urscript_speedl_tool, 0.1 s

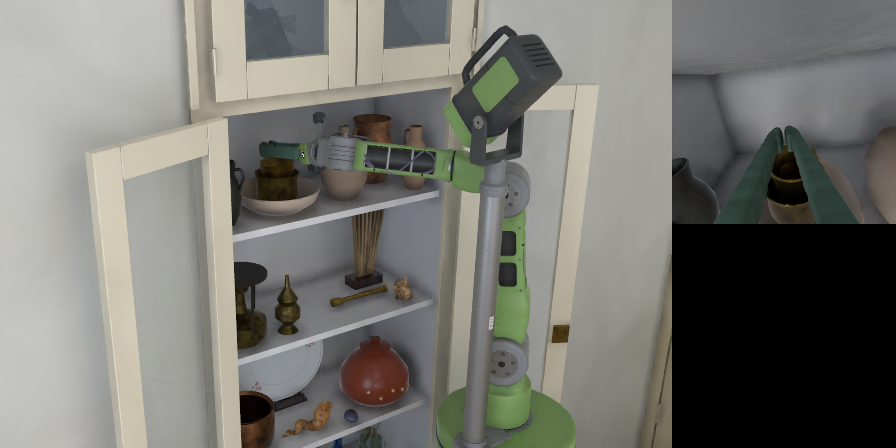R -172 547 2045, -61 17 78, 79 0 61, 4. Camera 1057, 0 35 94, 100 -1 0

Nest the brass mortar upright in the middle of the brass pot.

speedl(in_tool([0.000, 0.000, 0.000, 0.00, 0.00, 0.00]), a=5)
rq_move(255)
